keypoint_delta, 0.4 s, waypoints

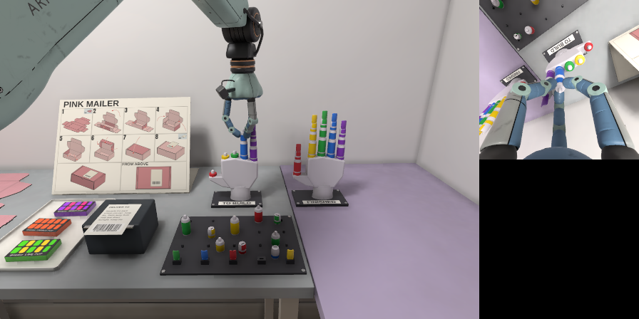R 7 200 716, 0 100 1, -47 -1 88, 11, tips 0 -12 145, 13 7 145, -11 6 146. Base. Camera 400, -1 36 93, 100 3 0

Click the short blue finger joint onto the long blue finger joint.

R500499500503500495498500504t500496500i503502500m497502500 B500500500
